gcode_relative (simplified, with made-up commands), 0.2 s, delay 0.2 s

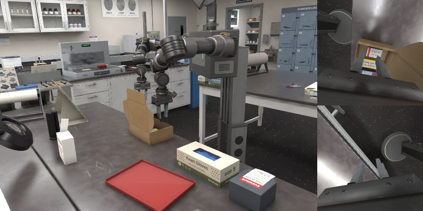R 461 -244 132, 0 0 -100, -100 -4 0, 34. L 421 208 142, 0 0 -100, 92 38 0, 34. Base. Camera 709 1490 582, -20 -94 -28, -98 21 -4

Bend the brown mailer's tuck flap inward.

M100 (base) 0.0 0.0 1.8
